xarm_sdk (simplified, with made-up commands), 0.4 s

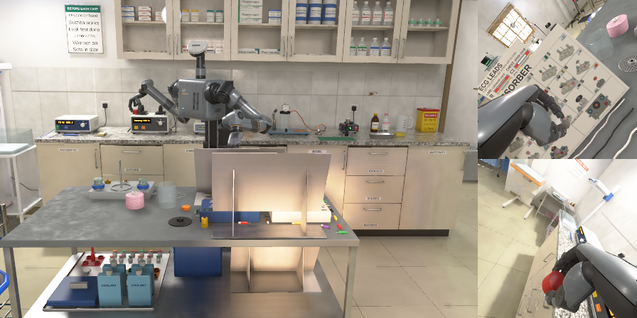R 87 -677 292, 0 0 -100, 45 -90 0, 32, tips 17 21 123, 26 70 125, 6 69 124, -14 43 57. L 319 542 177, -9 9 -99, -81 -58 2, 2, tips 17 -33 123, 25 -59 124, 6 -45 63, -14 -42 56. Base. Camera 1747 1869 656, -72 -65 -24, -67 74 2
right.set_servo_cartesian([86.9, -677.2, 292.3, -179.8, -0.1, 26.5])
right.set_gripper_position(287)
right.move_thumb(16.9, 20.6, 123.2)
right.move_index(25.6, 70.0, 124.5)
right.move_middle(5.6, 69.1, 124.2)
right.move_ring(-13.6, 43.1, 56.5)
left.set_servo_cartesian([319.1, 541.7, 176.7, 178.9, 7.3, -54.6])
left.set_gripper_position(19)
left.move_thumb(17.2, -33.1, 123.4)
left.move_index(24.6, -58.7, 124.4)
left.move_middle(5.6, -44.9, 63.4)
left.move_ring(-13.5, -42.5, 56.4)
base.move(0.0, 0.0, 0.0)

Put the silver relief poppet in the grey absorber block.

right.set_servo_cartesian([87.1, -677.2, 292.3, -179.8, -0.1, 26.5])
right.set_gripper_position(157)
right.move_thumb(17.9, 34.6, 120.3)
right.move_index(25.6, 63.9, 123.0)
right.move_middle(5.6, 61.6, 121.8)
right.move_ring(-13.4, 42.5, 56.0)
left.set_servo_cartesian([385.5, 470.9, 188.9, 179.8, 7.1, -64.0])
left.set_gripper_position(0)
left.move_thumb(20.8, -45.6, 119.9)
left.move_index(23.6, -47.0, 120.5)
left.move_middle(5.6, -44.9, 63.3)
left.move_ring(-13.4, -42.5, 56.3)
